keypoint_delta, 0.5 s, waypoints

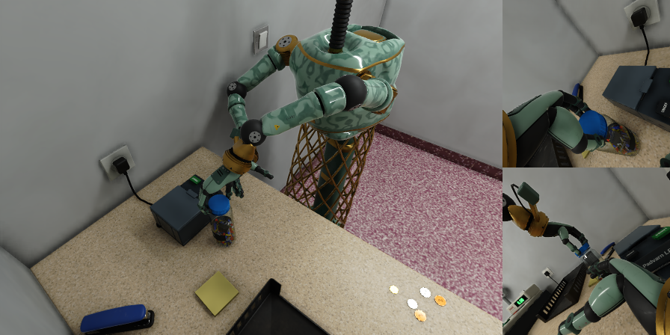R -1 590 521, 57 0 -82, -82 0 -57, 81, tips 13 -10 103, 18 89 104, 4 90 105. L -92 539 420, 0 100 0, 84 0 55, 41, tips 14 -12 104, 20 -65 105, 4 -67 105. Camera 1615, -2 71 71, 100 2 0

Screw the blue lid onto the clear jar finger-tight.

R500500500499500499499500500t500500500i500500500m500500500 L500500500487500491513500509t505457482i498528492m500517494
